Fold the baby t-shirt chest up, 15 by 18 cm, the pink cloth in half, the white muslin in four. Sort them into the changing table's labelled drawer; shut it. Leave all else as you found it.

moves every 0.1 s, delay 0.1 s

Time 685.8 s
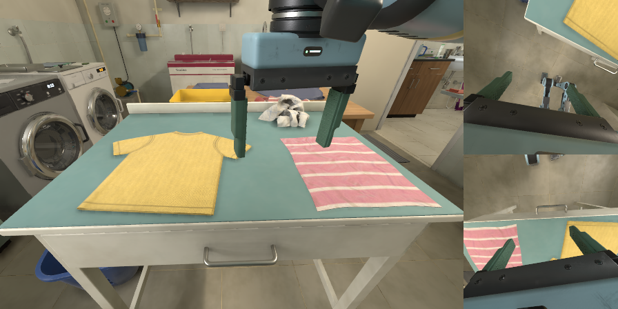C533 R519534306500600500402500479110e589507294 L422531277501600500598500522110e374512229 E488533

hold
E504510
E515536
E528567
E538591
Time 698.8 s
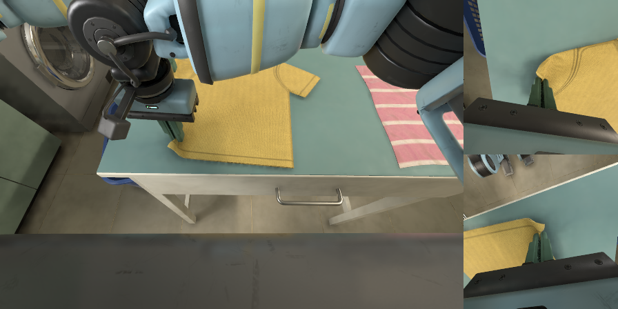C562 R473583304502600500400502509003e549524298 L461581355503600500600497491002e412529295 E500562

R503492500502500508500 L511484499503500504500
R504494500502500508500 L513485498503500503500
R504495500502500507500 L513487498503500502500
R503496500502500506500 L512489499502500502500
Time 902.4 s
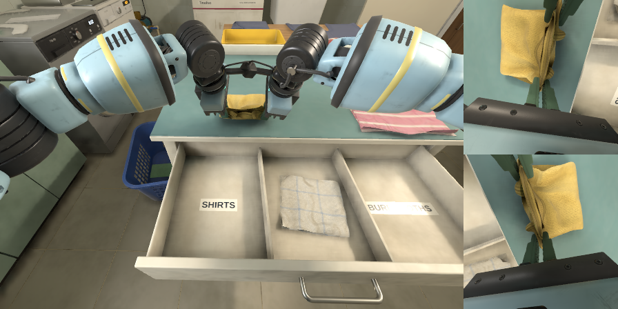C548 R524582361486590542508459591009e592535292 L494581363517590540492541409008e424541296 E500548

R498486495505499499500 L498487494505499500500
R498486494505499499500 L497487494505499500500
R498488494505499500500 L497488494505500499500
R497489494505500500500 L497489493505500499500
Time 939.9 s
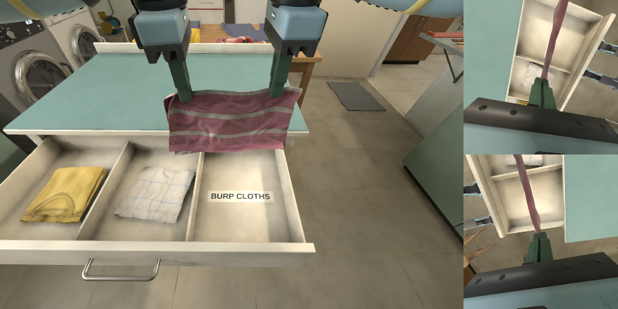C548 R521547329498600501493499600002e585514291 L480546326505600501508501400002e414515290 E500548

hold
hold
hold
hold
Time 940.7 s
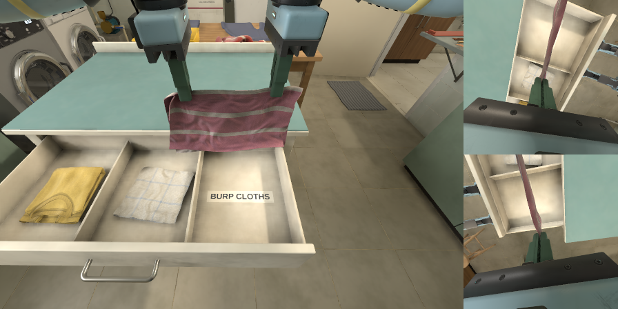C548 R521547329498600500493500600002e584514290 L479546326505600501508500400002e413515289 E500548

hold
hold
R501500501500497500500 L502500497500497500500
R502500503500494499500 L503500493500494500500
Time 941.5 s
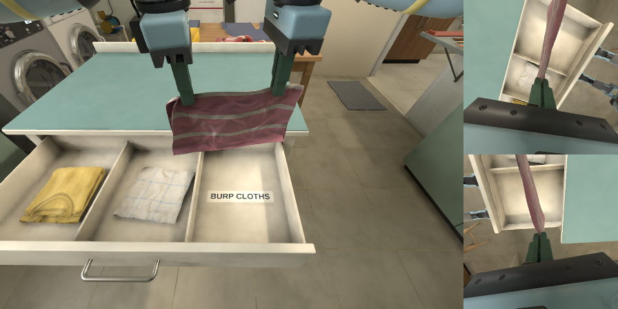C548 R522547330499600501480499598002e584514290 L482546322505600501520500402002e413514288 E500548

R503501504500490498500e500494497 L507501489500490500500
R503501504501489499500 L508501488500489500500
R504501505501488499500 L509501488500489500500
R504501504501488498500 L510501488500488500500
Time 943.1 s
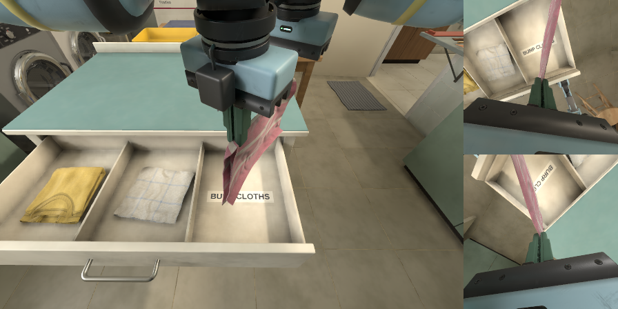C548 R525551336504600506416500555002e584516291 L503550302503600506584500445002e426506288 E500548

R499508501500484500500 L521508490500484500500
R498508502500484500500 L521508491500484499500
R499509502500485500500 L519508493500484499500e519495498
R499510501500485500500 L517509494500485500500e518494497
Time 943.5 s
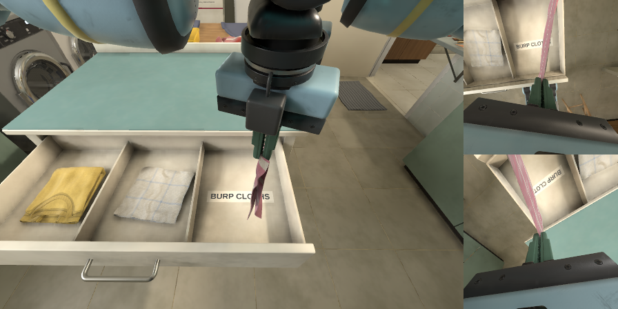C548 R524554336502600506405500532002e585518291 L512553297502600507595500467002e435505288 E500548

R500510501501487500500 L515510495500487500500
R500511501501490500500 L513512496500489500500
R501514501501492500500 L512515496499492500500
R502518502500494500500 L511518496499495500500
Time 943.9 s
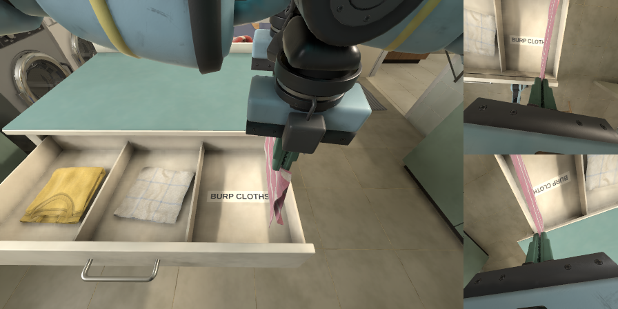C548 R524559336501600507401500512002e586522292 L520559296500600508599501489002e444504288 E500548

R503520502500496500500 L510520497499496500500
R503521501501496500500 L509521497499496500500
R503521501501496500500 L507522497499496499500
R503521502501497500500 L507522497499497499500
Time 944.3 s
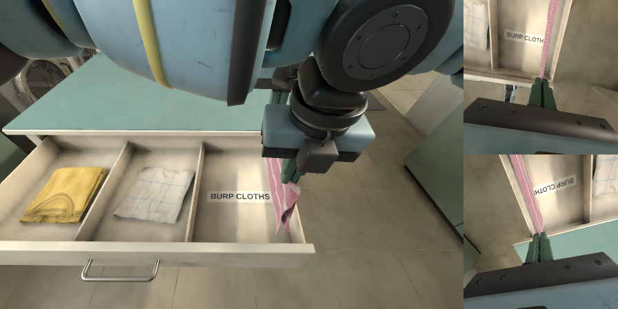C548 R525568336501600506400500504002e589527292 L524567295500600507600501496002e448508289 E500548

R503521502501497500500 L506520498499497500500
R503517502501498500500 L505518498499497500500e507505501
R502510501 L503511497
R501503501
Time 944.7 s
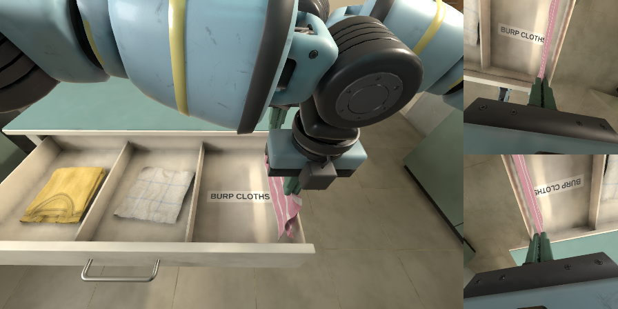C548 R526576336500600506400500500002e590531292 L526575295500600507600500501002e450511290 E500548

R500501502501500500500
hold
hold
hold
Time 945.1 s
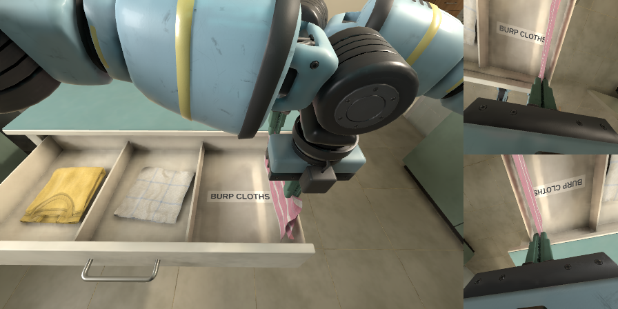C548 R526577336500600506400500499002e591531292 L527576295500600507600500501002e451511290 E500548

hold
hold
hold
hold
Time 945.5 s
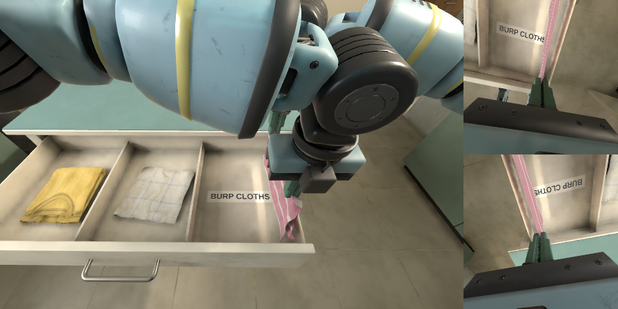C548 R526577336500600506400500499002e591531292 L527576295500600507600500501002e451511290 E500548

hold
hold
hold
hold
hold
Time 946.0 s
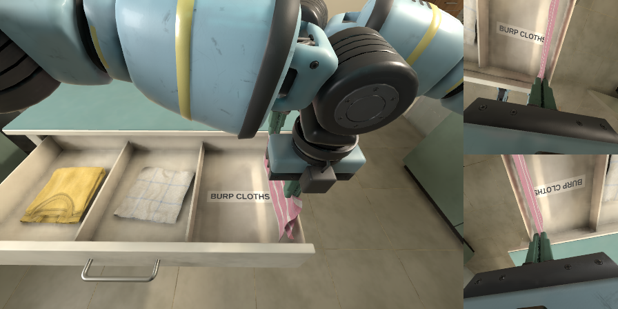C548 R526577336500600506400500499002e591531292 L527576295500600507600500501002e451511290 E500548

hold
hold
hold
hold
hold
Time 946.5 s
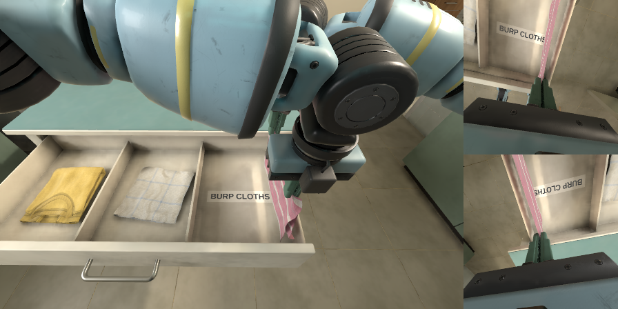C548 R526577336500600506400500499002e591531292 L527576295500600507600500501002e451511290 E500548

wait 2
R501504502 L500505498
R502509503501501499500 L501510499499501499500
R502512504 L501513499499501498500
R501513504501501499500e497502502 L500513499
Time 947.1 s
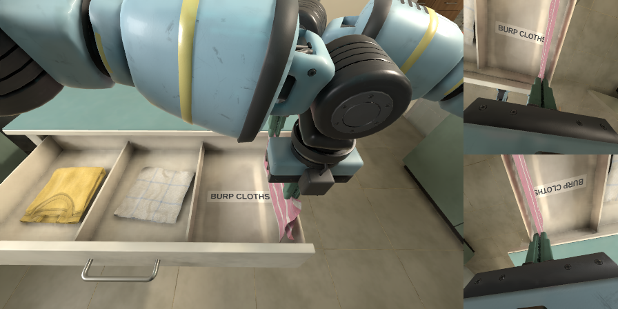C548 R527579336501600506400501499002e591532292 L527578296500600507600500501002e451512290 E500548

R500514504501500498500 L500514498499501498500
R500513504501500498500 L500514498500501497500
R497514503501501497500 L497515498499500497500
R494514503501501496500 L493515498499500497500
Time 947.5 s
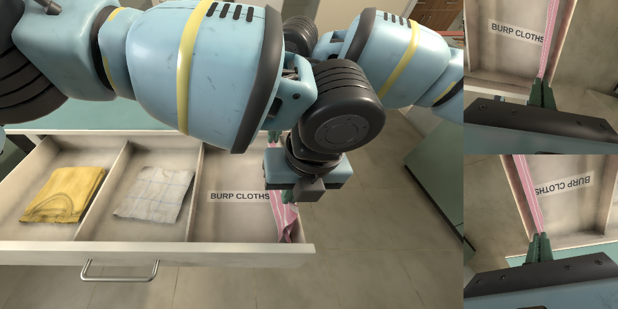C548 R527584336503600506400504499002e590533293 L527583296504600508600496501002e450515292 E500548

R490515503501500496500 L489515498499501496500
R487515503501501497500 L487515497499501496500e481507504
R486515502502501497500 L486515497498501496500e482506503
R486514502502500497500 L486515497499501496500
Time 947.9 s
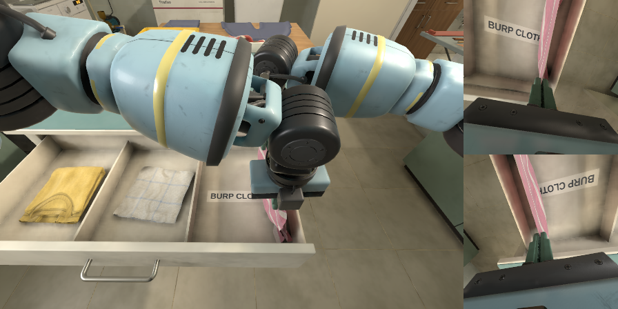C548 R523591337509599506400509499002e584536295 L523590296509599508600491501002e444518293 E500548

R485514503501500497500 L485515497499501497500
R484514503501501497500 L484514497499501497500
R484513502501501497500 L483514497499500497500
R484513502502501497500 L483514497499500497500
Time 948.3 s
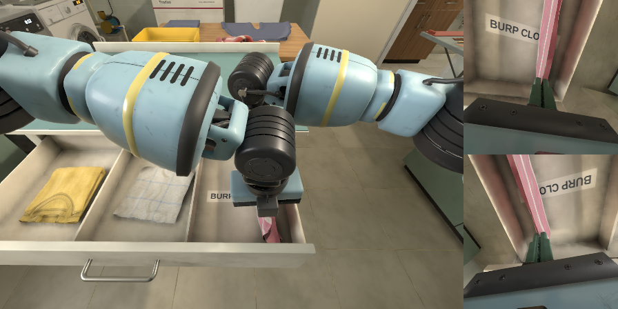C548 R516597337514599506401514499002e576538296 L517596296513599508599486501002e435521294 E500548

R483513502502501497500 L483514497498501497500
R484513503501500497500 L483514497498501497500
R484513503 L484514497
R484513502501501498500 L484514497499501498500e484504498
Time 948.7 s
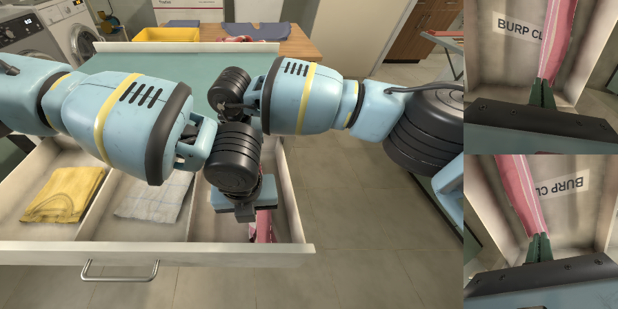C548 R509603337518598506402518499002e566541297 L509602296518598508598482501002e427525294 E500548

R485512502502501498500 L484513497499501498500e481506498
R485511502502500498500 L484512497499501498500e482509498
R486512502501500498500 L485512497499501498500e483509497
R487509503501501498500 L486510497500501498500e484506497
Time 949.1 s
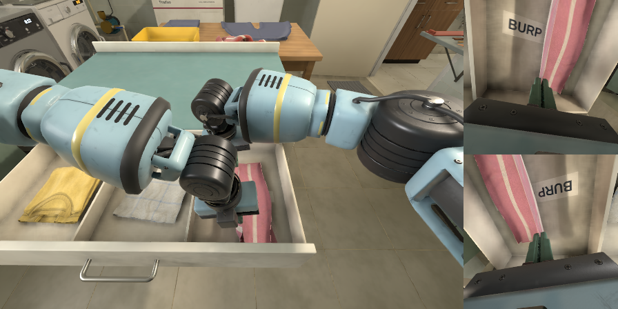C548 R502608336521598506402521499002e558544297 L503607296520598507598480501002e420527294 E500548

R487510503 L487511497e484506497
R488512502 L487512497499500499500e485509497
R489506504502500499500 L489508498499501498500e488506497
R490510501 L489511495e488508497
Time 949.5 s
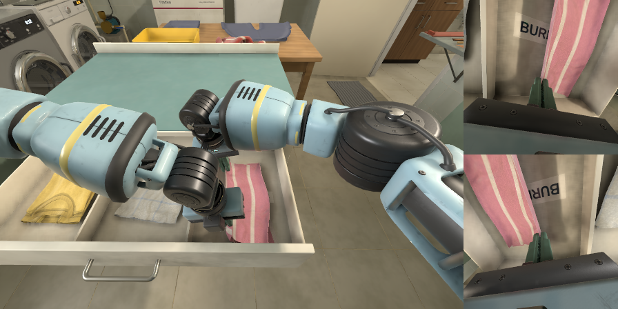C548 R496615337522597506403523499002e548549296 L496614297523597508597477501002e412533292 E500548

R491506503 L490508497e489505497
R492504503502501499500 L492506497e492503498
R496506501501501499500 L494506496e495504499
hold
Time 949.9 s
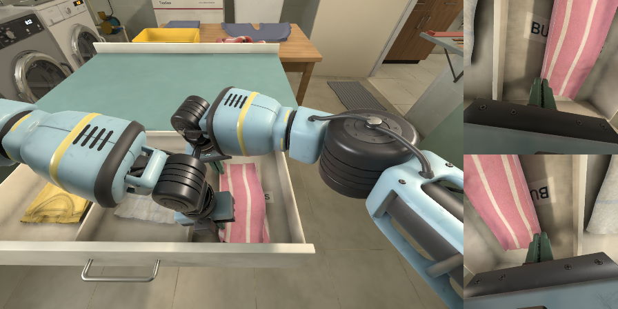C548 R492617336524597506403524499002e544549295 L493616296523597508597476501002e409533292 E500548

hold
hold
R500500503
R500500503501500500510 L500501497499501499510
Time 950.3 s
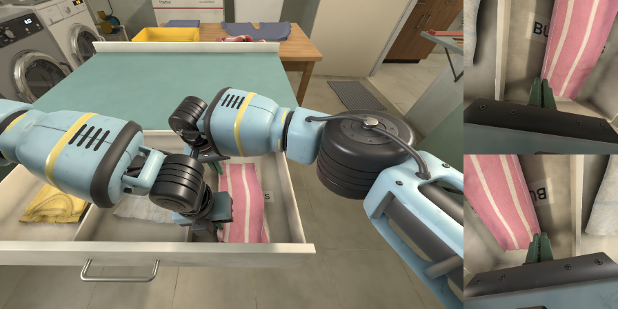C548 R492617336524597506403524499002e544549294 L492616296523597508597477501002e409533291 E500548

R499500502 L499502498
R498500500501501500509 L497502500500500500507
R496501499 L496501501
R496500499500500500504 L496500500500500500504
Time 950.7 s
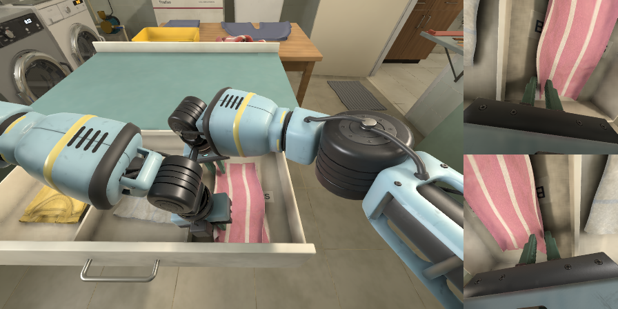C548 R492617337524597507403524500018e543550294 L492616295524597507597476501018e408533291 E500548

R496500500 L496500500
R497500501 L497500500
R498500500 L498500500
hold
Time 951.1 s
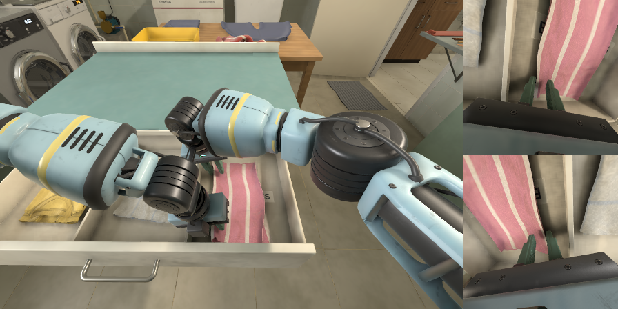C548 R490617337524597507403524499022e541550294 L490617295524597507597476501022e407533290 E500548

hold
hold
R499496500 L500496500
R499492500 L499492500
R498489500 L498490500
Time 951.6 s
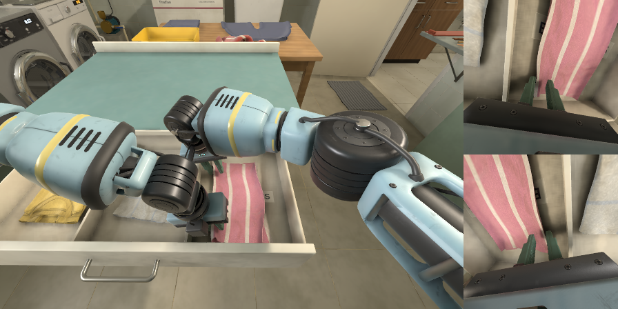C548 R490616337524597507403524500022e541549294 L490615295524597507597476501022e406533290 E500548

R499489500 L498489500
R499487500 L499487500
R500485500500500500505 L500485501
R500482500500500501500e501495502 L499482500500502501500e501486498
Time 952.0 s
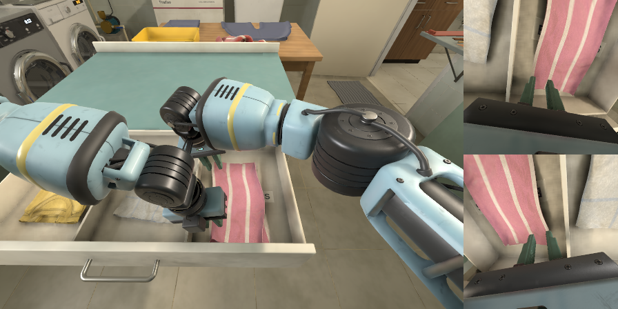C548 R489610337524597507403524499022e541547294 L489610295524597507597476501022e405530289 E500548

R500480500500500502507e505488502 L499480500501504503503
R501478500500500503500 L499476500501505504500
R501474501500501503506 L499474500501505504500
R502473501500501503500 L499473501501505505500
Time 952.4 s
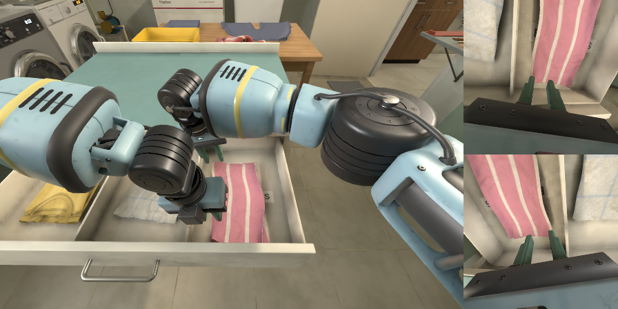C548 R489602337521598507402521500037e544542295 L489601295520598507598480495025e405524288 E500548

R503473501500500504506 L499474500501506505500
R504476500499500504500 L499477500502508505500
R506479500499500503506 L499481501503510505503e506484497
R510482499500500503500 L499484501504512505500e506485497
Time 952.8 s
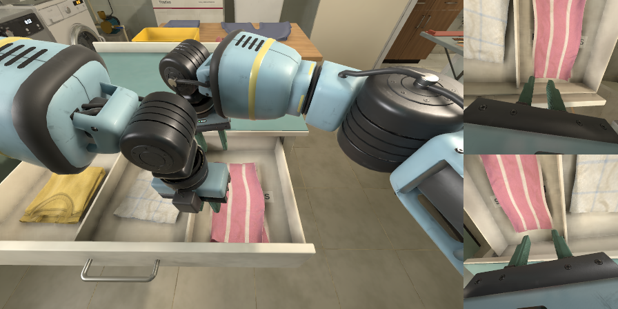C548 R491590337516599507401516500049e548536296 L488590295514599508598487484025e406517287 E500548

R516482499500500504508 L499485501505515505500e505487497
R524483498499500504500 L499486500505516505500
R529484497499500504507 L499487499506516505500
R532486495499500503500 L499488499506516505500
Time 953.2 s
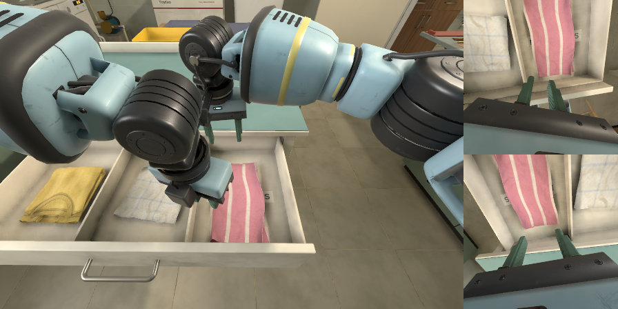C548 R499583337510599506400510500064e559532297 L488583296509599512592497462028e409511285 E500548

R535486494498500503507 L499489499506517505500e502496499
R537487493498500504500 L499491499506517506500e502497500
R537489493499500504507 L499493499505516505500e502496499
R534491492499500503500 L499494499505516505500e501502501
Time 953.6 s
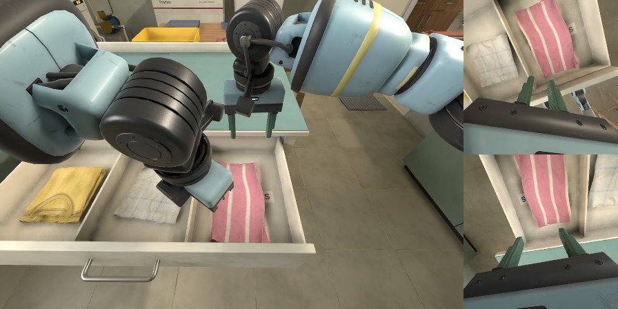C548 R517576333503600505400503500078e582530294 L487578295505598520577509437028e410508285 E500548

R531491491499500503504 L499495499506516505500e500509504
R529492491499500502500 L499498500507515506500
R527493490499500501504 L499499500507515507503
R525494489498500500500 L499499500508515508500
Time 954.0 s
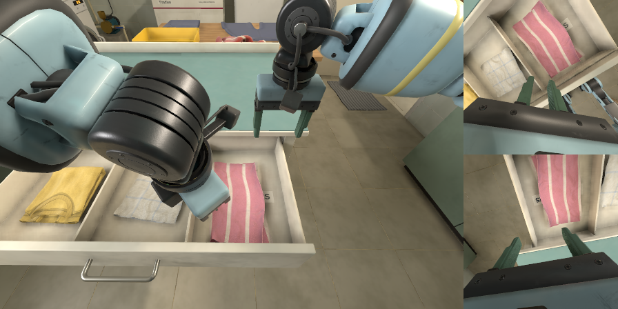C548 R528573330500600504400500500086e593530291 L487577295502596528562521424028e411510286 E500548

R523494488498500500503 L499500499508515508500
R522495487 L499500499508514507500e506500502
R522496485499500500504 L499500499508514507500e506506504
R521496485 L500500500507513507500
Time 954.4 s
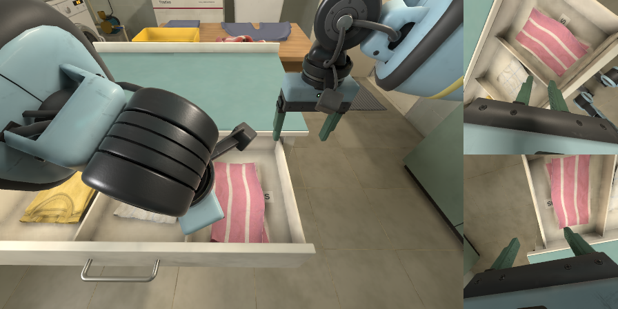C548 R538571324500600502400500500093e603530287 L487577295499592539540537416031e414508286 E500548

R519496486 L500500500507512507500
R518497485499500500500 L500500499507512506500
R517498485499500500505 L500500499506512506500
R516498486 L500500499506510505500
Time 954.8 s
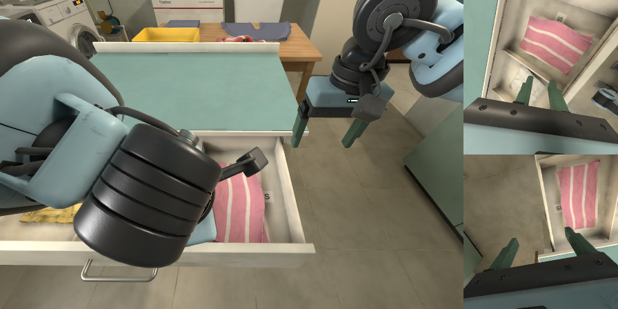C548 R547569318500600501400500500098e611530281 L487577294498587549520549415031e416508287 E500548

R515499487 L500501499506510505500
R513499488499500500500 L500501499505509505500
R511499489 L500500499504508504500e501506503
R506500493 L500500500
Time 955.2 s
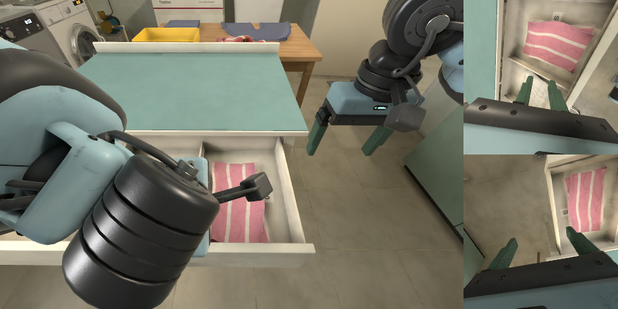C548 R553569312500600501400500500098e618531276 L487577294499583556503556418031e418507287 E500548

R502500498 L500500500501501501500
hold
L500500500500500500500
R498500499500500500496
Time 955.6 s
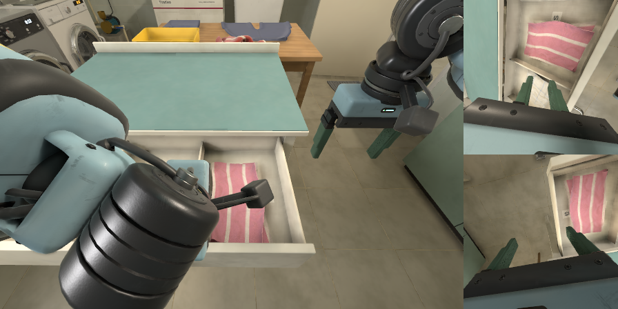C548 R554568311500600500400500500098e620531275 L487577294499582558500558418031e419508288 E500548

R489501495499500500500e495496504
R479502490499500500491e489496509
R472503487499500501500e485498512
R469505486498500501491e482499514
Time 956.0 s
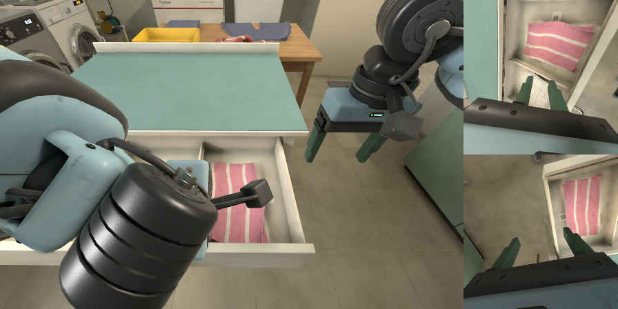C548 R548569308499600500400499500087e617530277 L487577294500582558500558418031e418508288 E500548

R469508485498500501500e481500514
R468512484498500501490e483502513
R469515484498500502500
R471517485498500502490
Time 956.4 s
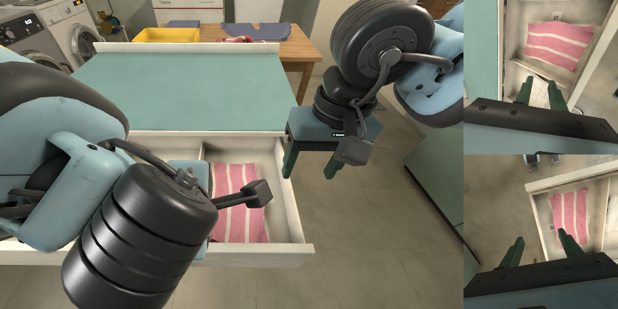C548 R534574301498600497400498500068e609531283 L487578294500582558500558418031e418509288 E500548

R474520486498500502500
R477522486498500502494
R482525487498500502500
R486528488498500502496
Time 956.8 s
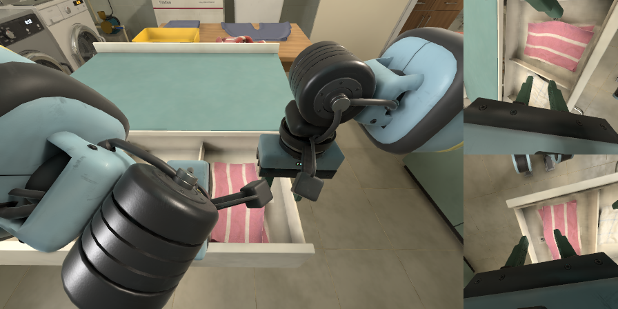C548 R523583295495600494400495500052e602535288 L487578294500582558500558418031e418509288 E500548

R489533489498500502500e497517503
R492537491498500502500
R495536494498500502500
R496534496
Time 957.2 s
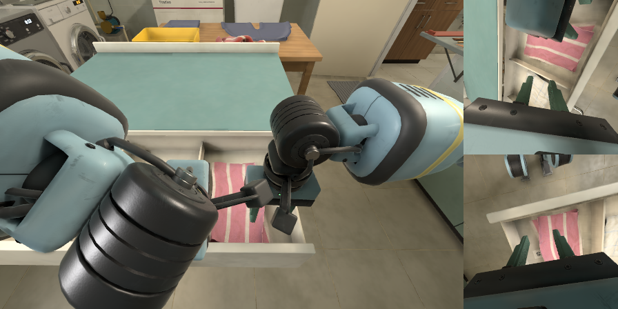C548 R519597290493599490400493500048e599542289 L487577294500582558500558418031e418508288 E500548

R498531498
R499528499500500501497
R500525499500500501497
R500521500
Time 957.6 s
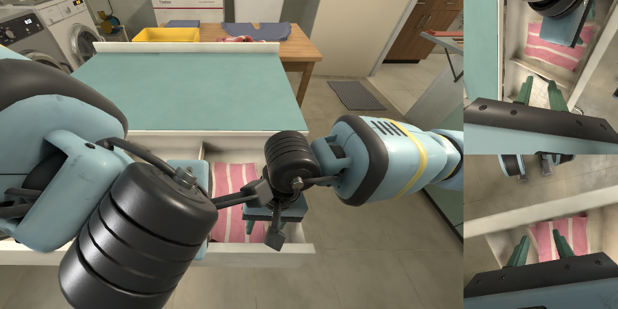C548 R518611290491599490400491500045e599551289 L487577294500582558500558418031e418508288 E500548

R500513500
hold
hold
hold
hold
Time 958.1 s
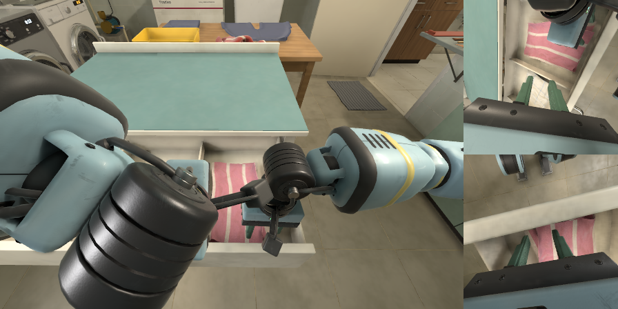C548 R518615289491599490400491500045e599555288 L487577294500582558500558418031e418508288 E500548

hold
R500502500
R499505500
R499507500501500500500
R499508500e498500501
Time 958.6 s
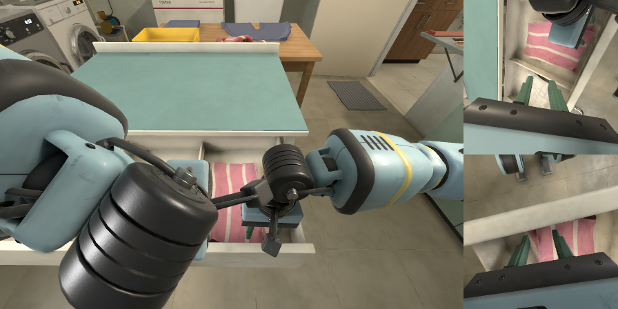C548 R517617289491599490400491500045e599555288 L487577294500582558500558418031e418508288 E500548

R499507500
R499505501501500500500
R500503500
hold
